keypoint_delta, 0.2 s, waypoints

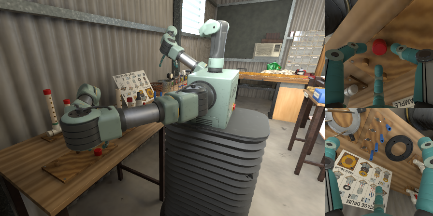R 65 137 1335, 0 100 0, -49 0 -87, 142, tips 0 -82 147, 71 41 147, -71 41 147. L -297 419 636, 1 100 0, -66 0 -75, 51, tips 0 33 146, 29 -17 146, -29 -17 146. Base. Camera 482, 0 35 94, 100 0 0

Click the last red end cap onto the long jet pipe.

R500500500500500500500500500 L500514499504500506495500497t500497500i496502499m503503500 B500500500
